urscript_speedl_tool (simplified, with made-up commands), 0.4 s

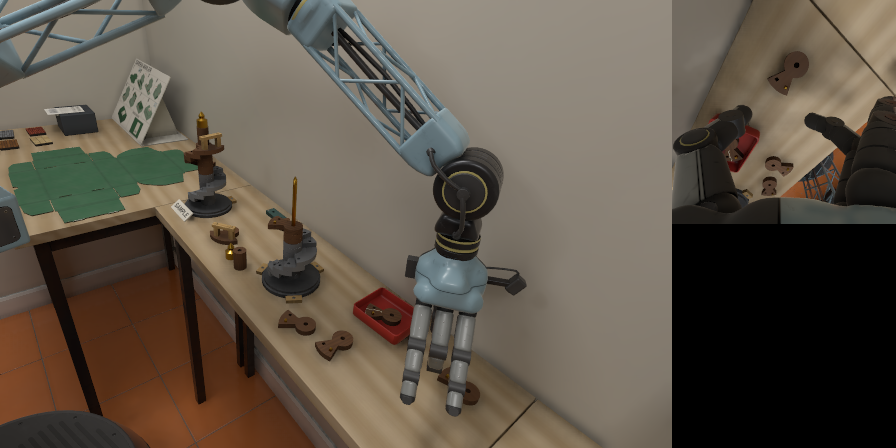R 203 485 471, 3 100 -8, -29 -7 -95, 70, tips 0 -56 176, 30 120 161, 0 37 167, -30 125 157. Camera 550, 4 50 86, 100 -9 0

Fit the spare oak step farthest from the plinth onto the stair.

speedl(in_tool([0.037, 0.018, 0.023, 0.00, -0.03, 0.07]), a=5)
rq_move(167)
set_thumb([0.000, 0.030, -0.034])
set_index([0.000, 0.000, 0.000])
set_middle([0.000, -0.002, 0.000])
set_ring([0.000, 0.000, 0.000])
